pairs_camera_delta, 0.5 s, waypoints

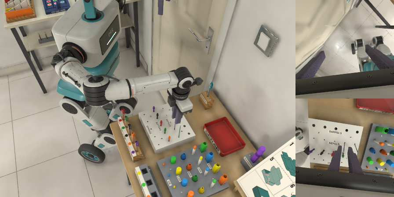R 125 87 1074, 0 62 78, 38 72 -58, 19. L 87 -488 1285, 0 62 78, -32 74 -59, 128. Base. Camera 988, 0 -62 -78

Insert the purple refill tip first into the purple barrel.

R: position x=+0 y=-3 z=-4 rotation rx=+0.0 ry=+0.0 rz=+0.0 grip=-19 | base forward=+0 left=+0 turn_left=+0.0
